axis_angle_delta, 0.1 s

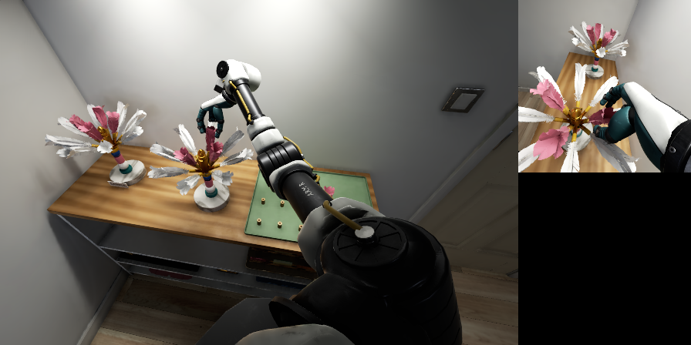R 608 -391 1108, -10 35 -93, 97 26 0, 43, tips 15 18 124, 24 76 125, 6 76 125, -10 40 62, -22 40 56. Base. Head -46 46. Camera 49 -63 1552, 48 -50 -72, -72 -70 0

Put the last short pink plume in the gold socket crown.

position: 0.0 0.0 0.1; gripper: 4.3; thumb: 0.0 0.0 0.0; index: 0.0 0.0 0.0; middle: 0.0 0.1 0.0; ring: 0.0 0.0 0.3; little: 0.1 0.0 0.2
base: 0.0 0.0 0.0
